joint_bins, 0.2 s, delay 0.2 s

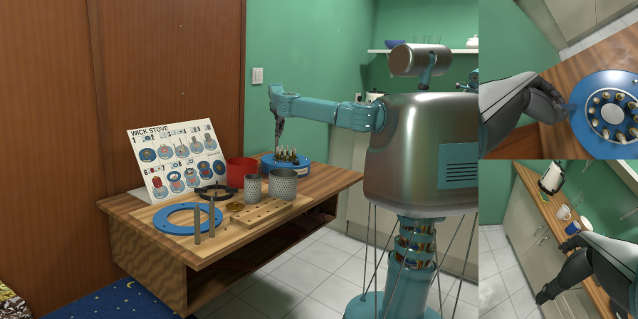R joints 73 99 -38 113 78 -84 44, 423 -521 283, 0 0 -100, 88 -48 0, 96, tips 15 -12 123, 21 106 124, 4 106 125. L joints 105 46 -87 59 95 -82 -22, 603 378 169, -30 21 -93, -76 53 37, 13, tips 16 -32 125, 21 -59 125, 4 -60 126. Torso joints 242. Base. Camera -1010 933 538, 94 -21 -29, -21 -98 2

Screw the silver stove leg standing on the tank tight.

128 128 128 128 128 128 128 255 128 128 128 128 128 128 128 128 128 126 117 135 110 131 105 40 0 128 128 128 128 128 128 128 128 128 128 128 128 128
